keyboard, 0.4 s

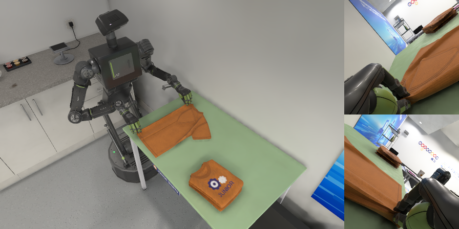R -271 1155 1092, 33 85 -40, 53 -52 -67, 0, tips 16 38 124, 21 51 126, 6 50 126, -12 47 122, -28 49 110. L 60 1157 1355, 33 85 -40, -53 52 67, 0, tips 16 -37 125, 22 -51 126, 7 -51 125, -12 -47 122, -27 -49 110. Base. Camera 1986, -3 68 73, 100 4 0

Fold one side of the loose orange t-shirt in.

R> z41 thumb -6 -62 23 index 2 50 12 middle -1 36 7 ring 0 26 0 little 0 29 0 L> z40 thumb -6 63 23 index 3 -48 13 middle -1 -35 6 ring 0 -26 0 little -1 -27 0
